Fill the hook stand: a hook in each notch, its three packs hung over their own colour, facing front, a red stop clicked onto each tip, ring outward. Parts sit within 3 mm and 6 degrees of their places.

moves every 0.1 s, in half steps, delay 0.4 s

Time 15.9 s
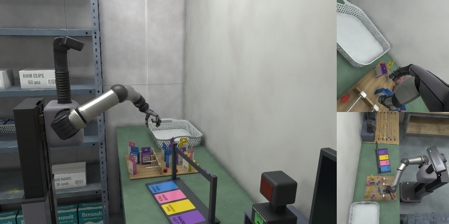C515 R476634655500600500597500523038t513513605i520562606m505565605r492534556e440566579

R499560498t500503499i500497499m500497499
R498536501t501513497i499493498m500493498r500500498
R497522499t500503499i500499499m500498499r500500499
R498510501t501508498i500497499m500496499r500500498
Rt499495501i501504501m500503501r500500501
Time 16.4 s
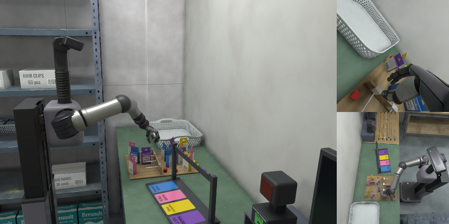C515 R476655655500600500597500523022t513521605i520555606m505556605r492534556e443577582

hold
hold
hold
R497516499e506518494
R497532497502498499500e511532494
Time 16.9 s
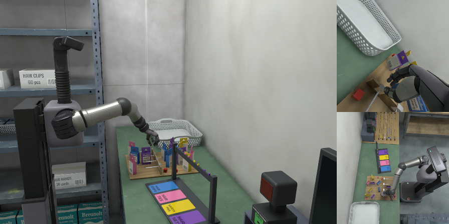C515 R476659655500600500597500523013t513528603i520553605m505553604r492534555e443580583

R497538497e511536494
R499530498
R499518498
hold
hold
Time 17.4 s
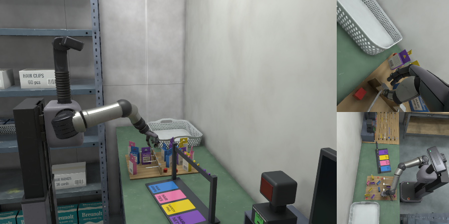C515 R475663655500600500597500524018t512524604i520555605m505555605r492534556e444584582

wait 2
Rt500504500i500496500m500496500
hold
R498498501i500495500m500495500
Rt500503500i500495500m500495500
Rt500503501i499495500m500497500
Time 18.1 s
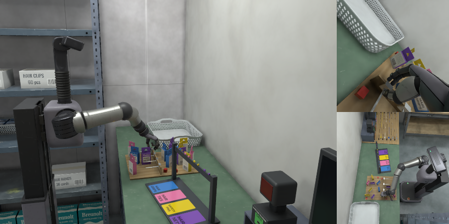C515 R475665655500600501597500524018t512524604i520555605m505555605r492534556e444586582

Rt500499501i499499500m500499500
Rt501504499i499497499m500498499r500500499
Rt501509497i499495498m500495498r500500498
Rt501512495i499493497m500493496r500500497
hold
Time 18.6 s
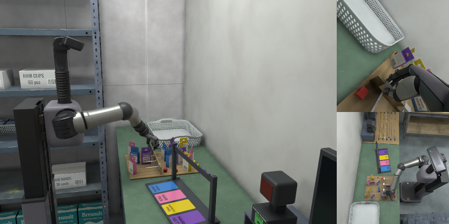C515 R476665655500600501597500524009t512528605i521549606m505550606r492534556e444586582

R497490499t501512496i499492498m499492497r500500498
R497474499r500500498
R497452499r500500498
R497432499r500500498
R500418481
R503410450m500494497r500501498e519432440
R510416409e528424407
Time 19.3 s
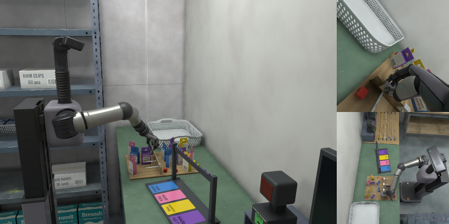C515 R476663655500600501597500524007t513529604i521549606m505549605r492534551e445584581

R515430371e531424378
R517446347500498500500r500501498e525428357
R519458334498496501500e517438345
R517464330498494501500e505448337
R519466327499494503500e491458333
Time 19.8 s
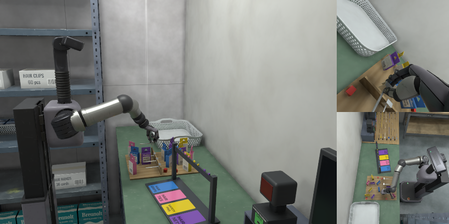C515 R477648647500600501597499524007t512528604i521548606m506548605r492535549e448571569

R519466327499494503500e477468330
R519466327e464480328
R519466329500494500500e449494329
R522468331e435506332
R531468333500494500500e426520342
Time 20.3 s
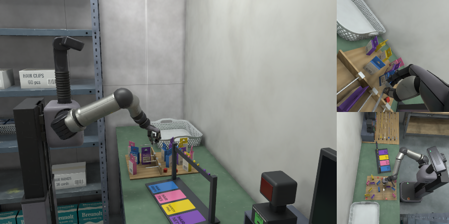C515 R481640614500600501596499527007t512528604i521548606m506548605r492535547e449560537

R546466339498494501500e424532359
R562466348498494501500e430540383
R579468354498494501500e442544410
R592468361e458542436
R599468362498494501500
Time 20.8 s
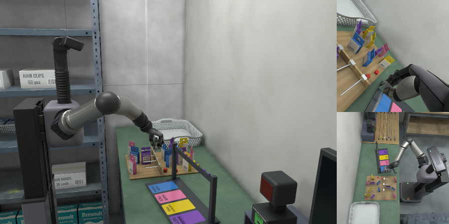C515 R485633583500600501595499530007t512528604i521548606m506548605r492535547e440560509

R602468365
R604468365499494498500
R604468365499494498500
R604466365499494498500
R603466367499494498500
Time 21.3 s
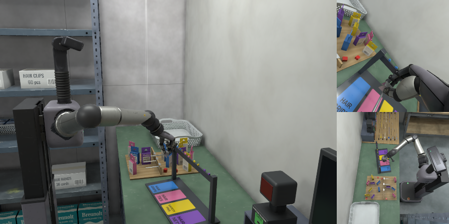C515 R503626550499600501594500534007t512528604i521548606m506548605r492535547e428569490

R600466370
R593468381499496498500
R580474397
R560486423
R537500450
